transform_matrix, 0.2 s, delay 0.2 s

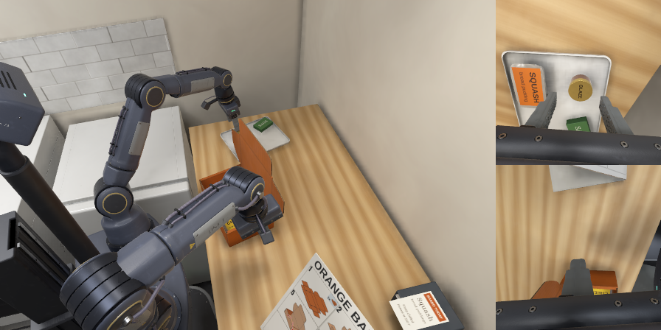R 404 -172 202, 21 1 -98, -98 0 -21, 0. L 563 422 87, 13 -1 -99, 0 100 -1, 62. Base. Camera 209 -587 933, 26 65 -72, 90 -43 -6
right matrix: 0.004 -0.979 0.205 0.404 -1.000 -0.003 0.006 -0.172 -0.005 -0.205 -0.979 0.202; gripper: 0.000
left matrix: -0.991 -0.001 0.135 0.563 -0.002 1.000 -0.006 0.422 -0.135 -0.006 -0.991 0.087; gripper: 0.062
base: 0.000 0.000 0.000

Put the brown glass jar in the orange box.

right matrix: 0.004 -0.979 0.205 0.404 -1.000 -0.003 0.007 -0.172 -0.007 -0.206 -0.979 0.202
left matrix: -0.990 -0.001 0.138 0.566 -0.002 1.000 -0.001 0.424 -0.138 -0.001 -0.990 0.070
